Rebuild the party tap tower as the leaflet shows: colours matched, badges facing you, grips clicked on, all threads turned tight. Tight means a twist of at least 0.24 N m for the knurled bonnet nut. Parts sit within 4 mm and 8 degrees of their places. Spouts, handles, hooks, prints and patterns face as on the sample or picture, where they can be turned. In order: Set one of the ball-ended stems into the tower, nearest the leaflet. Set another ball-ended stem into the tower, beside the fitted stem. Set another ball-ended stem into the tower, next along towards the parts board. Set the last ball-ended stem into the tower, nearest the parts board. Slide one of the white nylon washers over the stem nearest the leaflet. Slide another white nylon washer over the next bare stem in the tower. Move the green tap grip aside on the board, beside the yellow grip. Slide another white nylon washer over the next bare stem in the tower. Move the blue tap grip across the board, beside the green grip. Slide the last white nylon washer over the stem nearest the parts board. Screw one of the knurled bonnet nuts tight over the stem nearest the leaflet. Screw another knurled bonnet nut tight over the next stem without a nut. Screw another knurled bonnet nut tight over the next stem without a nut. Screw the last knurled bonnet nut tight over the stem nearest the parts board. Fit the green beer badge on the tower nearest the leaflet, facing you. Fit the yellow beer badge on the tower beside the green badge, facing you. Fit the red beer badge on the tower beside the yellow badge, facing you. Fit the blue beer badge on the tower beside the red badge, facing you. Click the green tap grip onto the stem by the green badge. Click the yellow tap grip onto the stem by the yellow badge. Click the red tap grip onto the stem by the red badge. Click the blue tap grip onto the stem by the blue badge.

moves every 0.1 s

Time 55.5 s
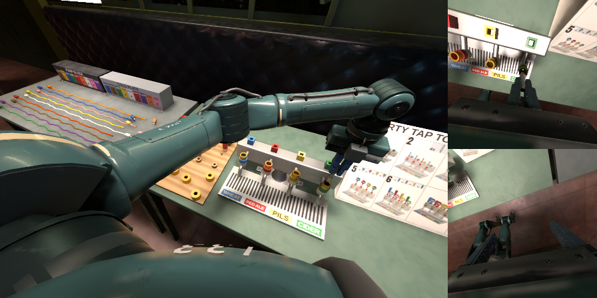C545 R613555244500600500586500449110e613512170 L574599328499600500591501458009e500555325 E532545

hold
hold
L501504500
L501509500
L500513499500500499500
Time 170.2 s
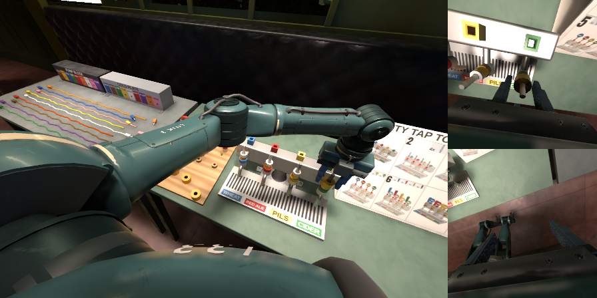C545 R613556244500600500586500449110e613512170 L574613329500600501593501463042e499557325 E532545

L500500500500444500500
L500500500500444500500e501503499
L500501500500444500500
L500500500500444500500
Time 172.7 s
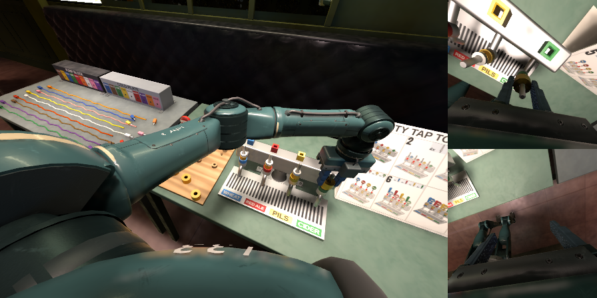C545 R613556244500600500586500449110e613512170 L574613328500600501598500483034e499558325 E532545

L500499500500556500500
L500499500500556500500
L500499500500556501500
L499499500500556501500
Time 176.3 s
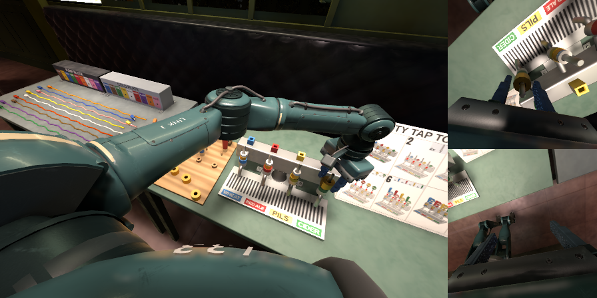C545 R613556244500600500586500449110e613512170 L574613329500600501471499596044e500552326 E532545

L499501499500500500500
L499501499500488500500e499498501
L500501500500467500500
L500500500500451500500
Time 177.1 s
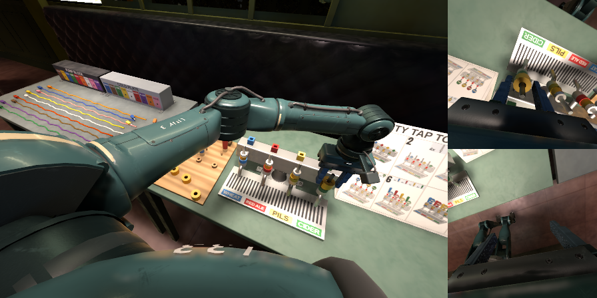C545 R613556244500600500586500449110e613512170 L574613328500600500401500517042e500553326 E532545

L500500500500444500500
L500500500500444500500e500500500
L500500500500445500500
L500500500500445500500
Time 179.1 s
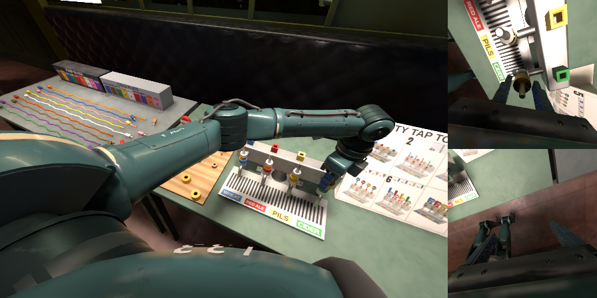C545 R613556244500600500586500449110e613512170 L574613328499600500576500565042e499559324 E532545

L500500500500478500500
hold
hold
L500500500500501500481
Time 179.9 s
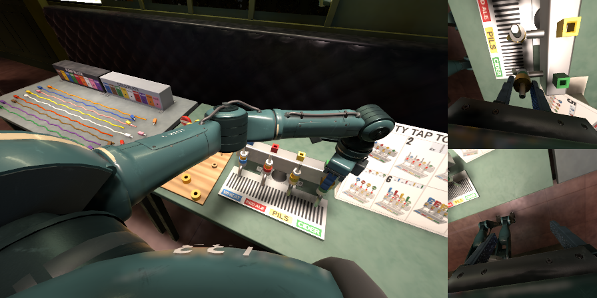C545 R613556244500600500586500449110e613512170 L574613328499600500570500572034e500560324 E532545

L500500500500533500500
L500500500500549500500e499494502
L500500500500556500500
L500500500500546500500
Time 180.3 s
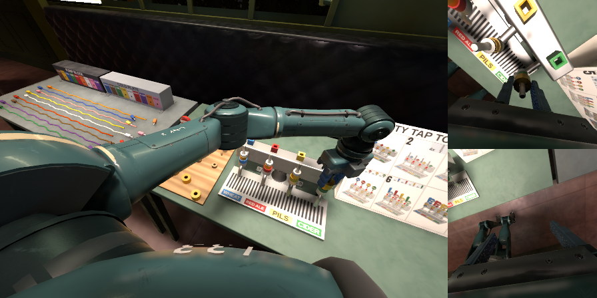C545 R613556244500600500586500449110e613512170 L574613328500600501599500515034e499558325 E532545

L500500500500525500500
hold
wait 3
L500501499
L500502499
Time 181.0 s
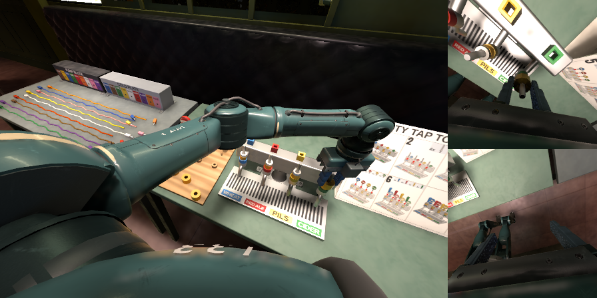C545 R613556244500600500586500449110e613512170 L574613328500600501600500505033e499558325 E532545

hold
hold
L500502499500504500514
hold
hold
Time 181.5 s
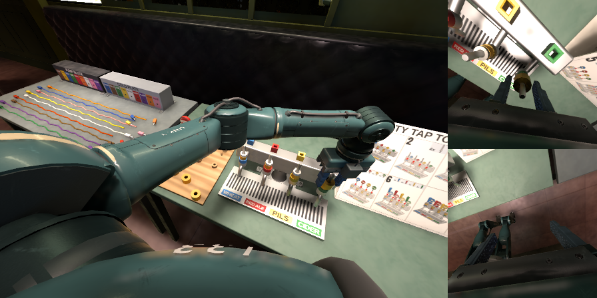C545 R613556244500600500586500449110e613512170 L574613328500600501600500503047e499559324 E532545

hold
hold
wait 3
L500500501
hold
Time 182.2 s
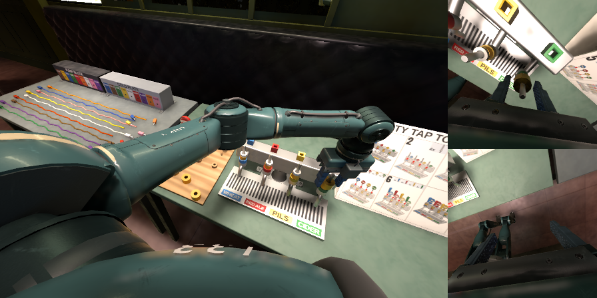C545 R613556244500600500586500449110e613512170 L574614328500600501600500502047e499559325 E532545

hold
hold
L500494500
L500485500
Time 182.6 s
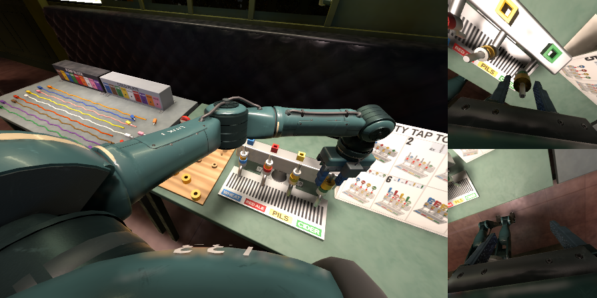C545 R613556244500600500586500449110e613512170 L574612328500600501600500502047e499558325 E532545

L499472501
L496463501e496481507
L481466502499499500500e482485516
L464477503499498500500e466493524
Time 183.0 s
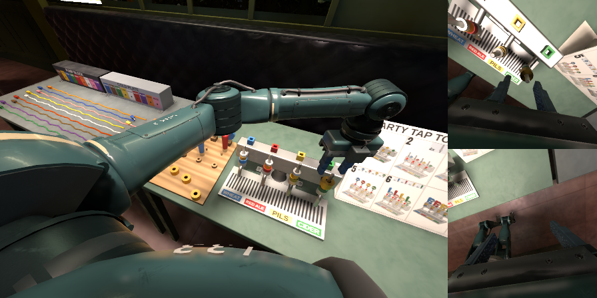C545 R613556244500600500586500449110e613512170 L569599329500600501600500502047e496552328 E532545

L452495504500497500500
L448510504500496500500
L447518504500496500500
L447520504499496501500
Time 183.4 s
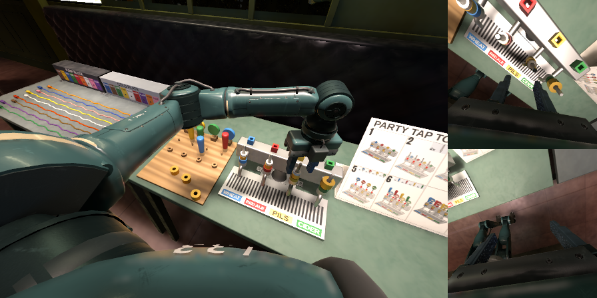C545 R613555244500600500586500449110e613512170 L547602330500600501600499508047e476556338 E532545

L446520504499497501500
L446519504499497501500
L446519504500496500500e446504503
L447519504500496500500e446503499
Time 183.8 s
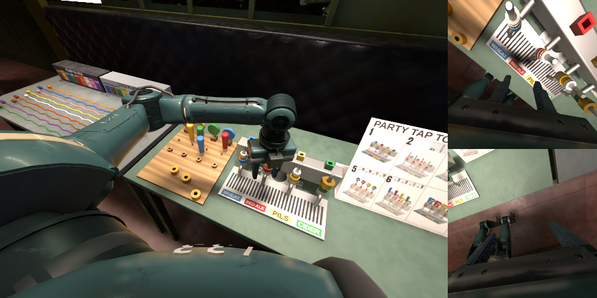C545 R613556244500600500586500449110e613512170 L525610332500600501599500513047e453560340 E532545

L447518503500497501500e446503495
L447518503500497501500
L447518504500496501500
L447518504499496500500
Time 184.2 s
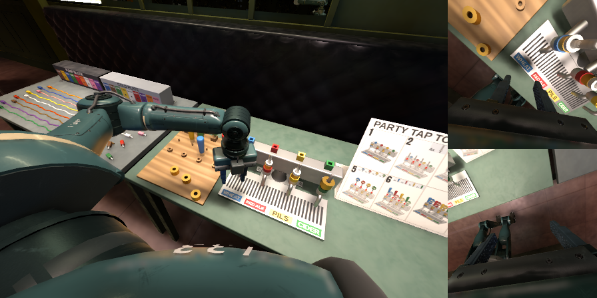C545 R613556244500600500586500449110e613512170 L505617333500600501598500517047e430561336 E532545

L447518505500497500500
L447518504500497501500
L451520503500497501500
L457521503500497500500
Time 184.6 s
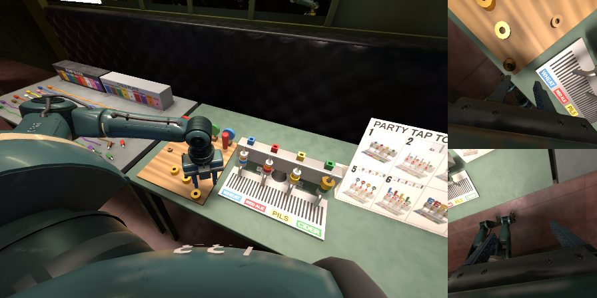C545 R613556244500600500586500449110e613512170 L481626334500600500597500522047e410558327 E532545

L468523503
L480523502
L491519501500499501500
L497512500
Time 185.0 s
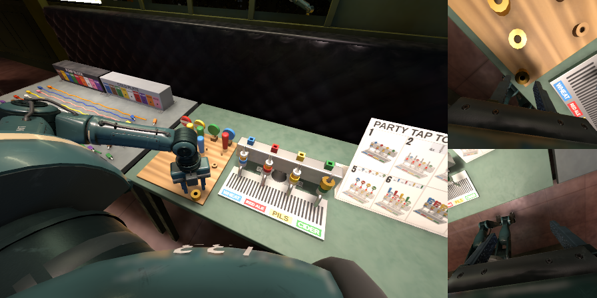C545 R613556244500600500586500449110e613512170 L474635335500600500597500524047e403557322 E532545

L500506500500500500500
hold
hold
hold
L500505500
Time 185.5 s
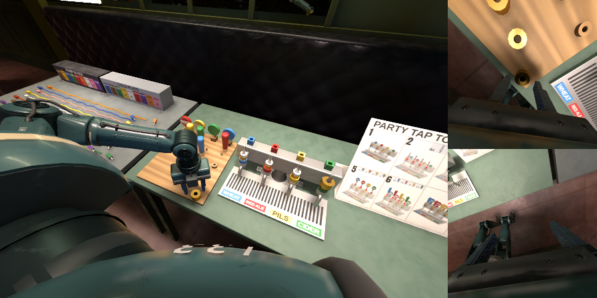C545 R613556244500600500586500449110e613512170 L474636335500600500597500524047e403558322 E532545

L500510499
L500516499
L500518500
L500515500
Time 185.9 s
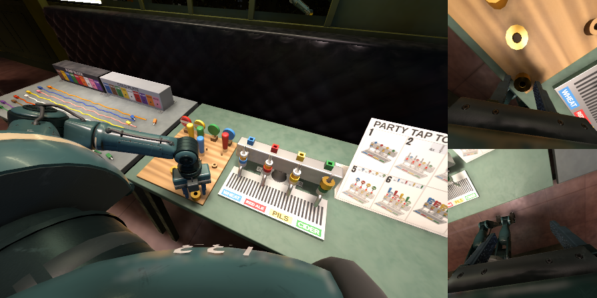C545 R613556244500600500586500449110e613512170 L474643335500600500597500524047e405560322 E532545

L501509500e503500503
L500505500e502499502
hold
hold
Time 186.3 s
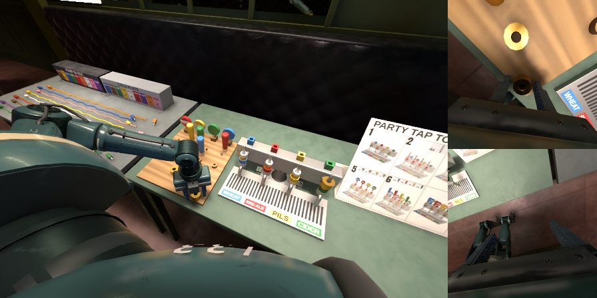C545 R613556244500600500586500449110e613512170 L474644335500600500597500524047e405560323 E532545

L500500500500500500480
hold
hold
hold
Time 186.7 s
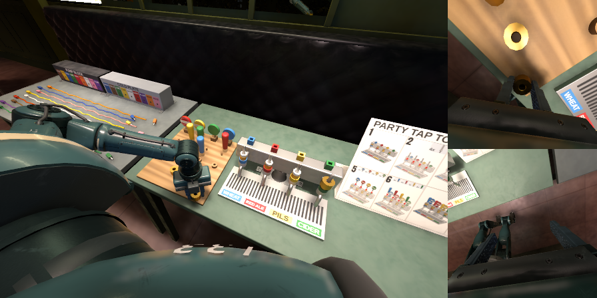C545 R613556244500600500586500449110e613512170 L474644335500600500597500524034e405560323 E532545

hold
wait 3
L500493500
L501484500
L506471501500498500500
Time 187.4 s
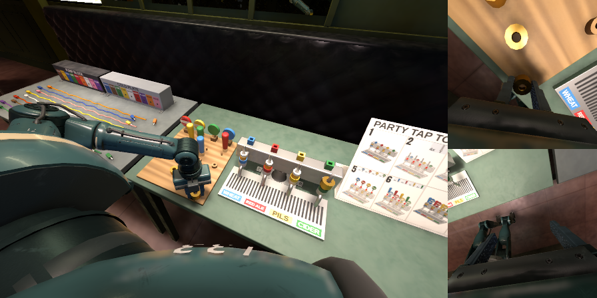C545 R613556244500600500586500449110e613512170 L474641335500600500597500524034e405559323 E532545

L513462501500495500500
L527460501500490500500
L540464501500486500500
L548468502500483500500
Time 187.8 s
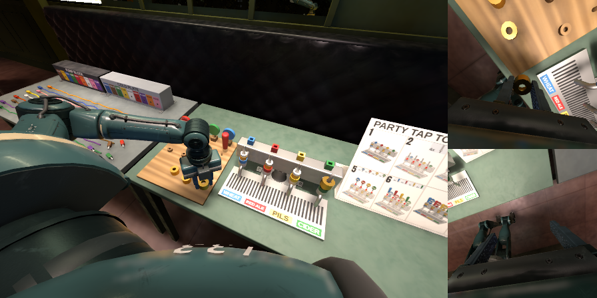C545 R613556244500600500586500449110e613512170 L484626335500600500593500537034e411559327 E532545

L551472502500482500500e545504524
L551474501500482499500e548503521
L551474501500482499500e550501518
L551474501500482500500e551502514
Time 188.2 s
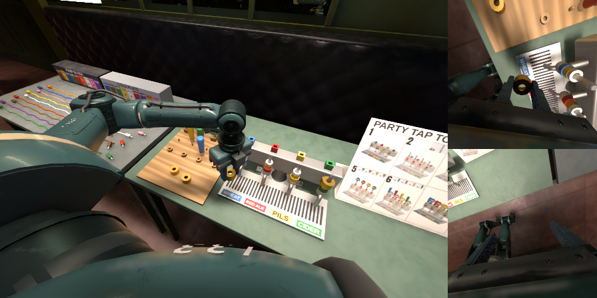C545 R613556244500600500586500449110e613512170 L505614336500600500580500560034e430560337 E532545

L552474502500482500500e553499511
L552474501500481500500e553495508
L551474501500481499500
L551474501500482499500
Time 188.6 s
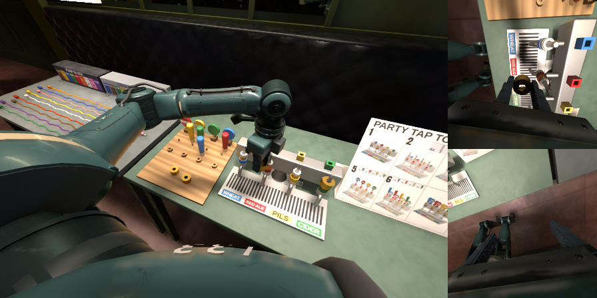C545 R613556244500600500586500449110e613512170 L527603337499600500561500579034e453559340 E532545

L551474502500482500500
L549477502501483500500
L546484501501484500500
L534499501501488500500
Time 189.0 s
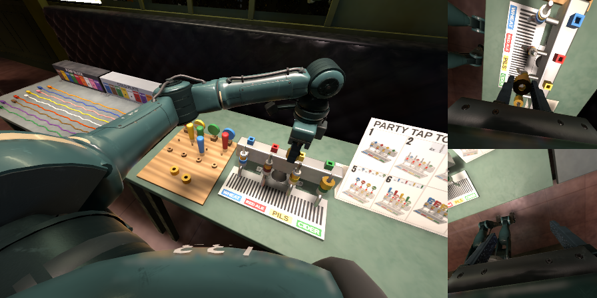C545 R613556244500600500586500449110e613512170 L546594337499600500542500591034e475554338 E532545

L522513501500492499500
L510518501500496499500
L504513501
L501506500
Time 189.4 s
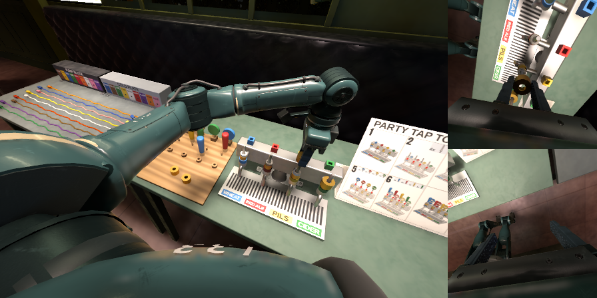C545 R613556244500600500586500449110e613512169 L554598338499600500532500595034e480556336 E532545

hold
hold
L499500500
L499501500
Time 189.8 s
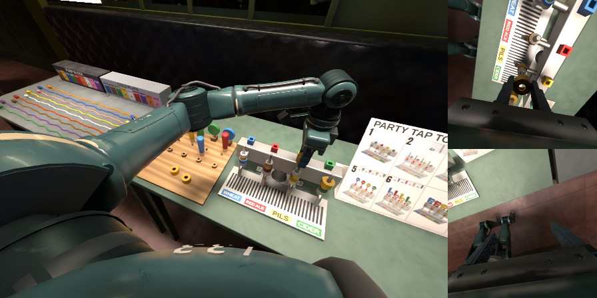C545 R613556244500600500586500449110e613512170 L554599338499600500532500595034e480556336 E532545

L500506500
L500511500e499502500
L500515500
L500517500
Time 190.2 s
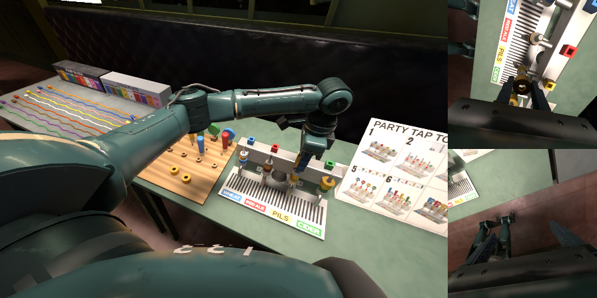C545 R613556244500600500586500449110e613512170 L554604338499600500532500595034e480557336 E532545

L500518500
L500517500
L500514500
L500512500
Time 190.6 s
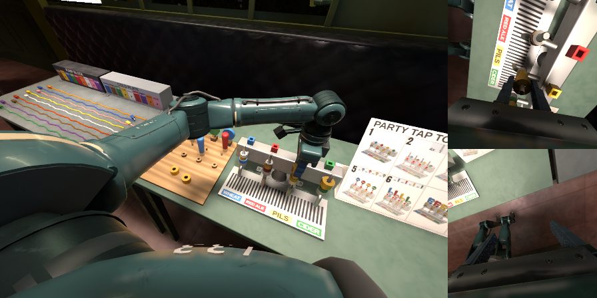C545 R613556244500600500586500449110e613512170 L554611338499600500532500595034e479561335 E532545

L500510500
L500508500
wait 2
L500501501
hold
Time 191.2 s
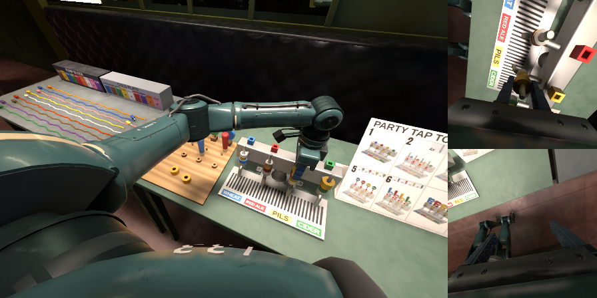C545 R613556244500600500586500449110e613512170 L554613338499600500532500595034e479563335 E532545

L500501501500504500500
L500501501500523500500
L500501501500543500500e499494502
L500501500500554500500
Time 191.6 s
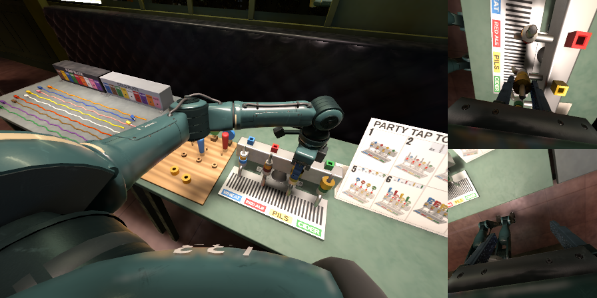C545 R613556244500600500586500449110e613512170 L554613338499600500560500580034e479562335 E532545

L500501500500556500500
L500501500500556500500
L500501500500556500500e500493502
L500501500500556500500
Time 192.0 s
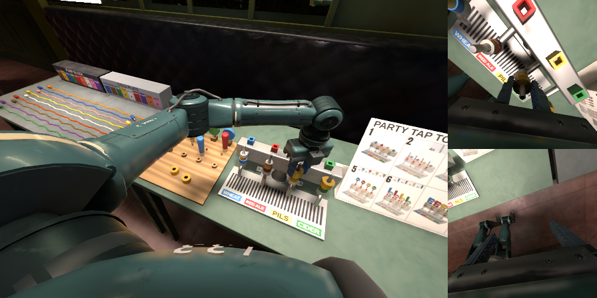C545 R613556244500600500586500449110e613512170 L554613338500600501599500511034e479559336 E532545

L500501500500556500500
L499501500500556500500
L499501500500557500500e500493502
L499501500500557500500
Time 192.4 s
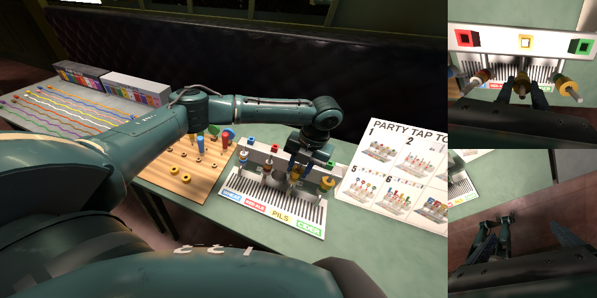C545 R613556244500600500586500449110e613512170 L554613338500600501576501435034e479557336 E532545

L499501500500556500500
L499501500500556501500
L499501500500556501500
L499500500500556500500e500495501
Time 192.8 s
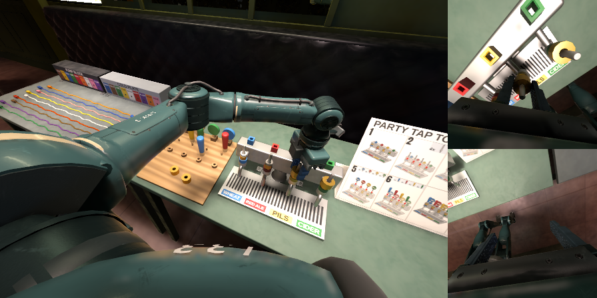C545 R613555244500600500586500449110e613512170 L555613338500600501504501400034e479556336 E532545

L498500501500556501500
L498500501500556501500
L499500501500556500500
L499500501500556500500e500495501
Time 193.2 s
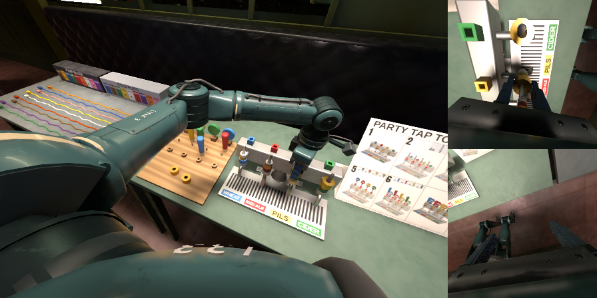C545 R613556244500600500586500449110e613512170 L554614338500600500430500428034e479554337 E532545

L499500501500556500500
L499500501501556500500
L499500502501556500500
L499500502500556500500
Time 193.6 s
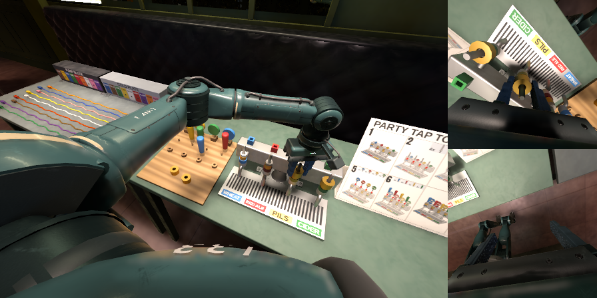C545 R613556244500600500586500449110e613512170 L554614338500600500400500492034e479553337 E532545

L500500502501556500500e501494501
L500500502501556500500
L500500502500556500500
L500500501501556500500
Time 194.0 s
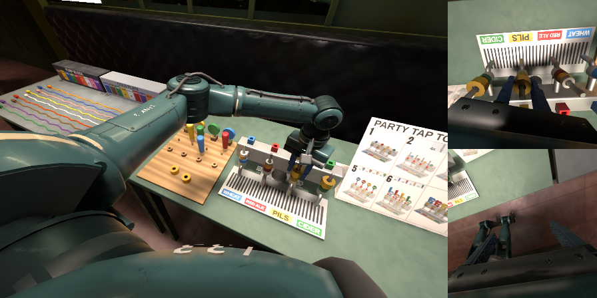C545 R613555244500600500586500449110e613511170 L554613338499600500433500574034e480551337 E532545

L500500501501553500500
L500500501500534500500
hold
hold
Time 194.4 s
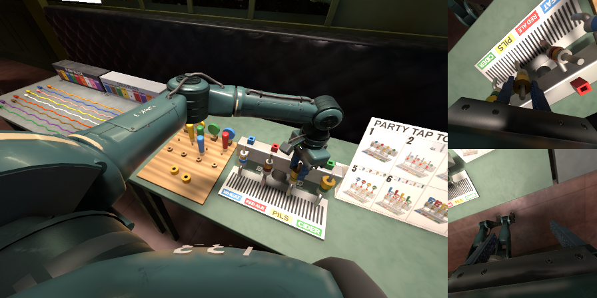C545 R613555244500600500586500449110e613511170 L554613338499600500477500597034e480551337 E532545

hold
L501500501500500500510
L501500501500500500508
hold
